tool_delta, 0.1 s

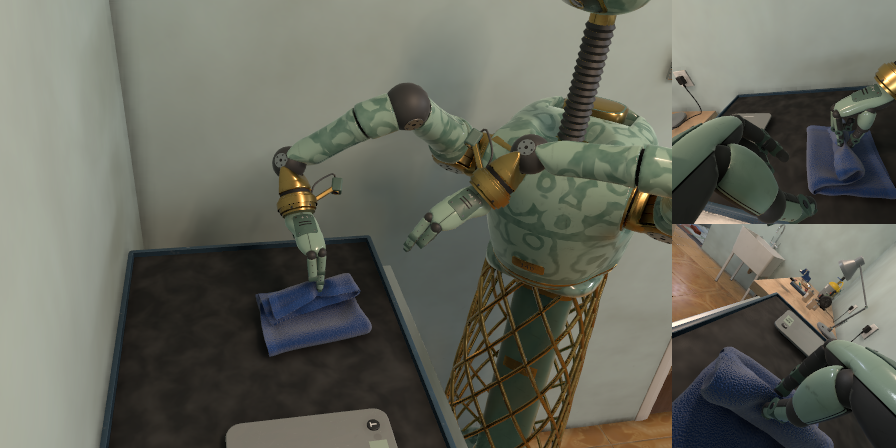R 1 640 819, 14 98 -15, 19 -17 -97, 0, tips 13 30 106, 14 46 106, 6 37 56. L 152 533 797, -37 86 34, 67 0 74, 27, tips 13 -12 105, 13 -66 105, 5 -37 62. Camera 708, 3 54 84, 100 -5 0

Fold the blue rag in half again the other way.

R500502498t502521492i504479491m500500498 L500500500500500500499t500500500i500499500m500500500
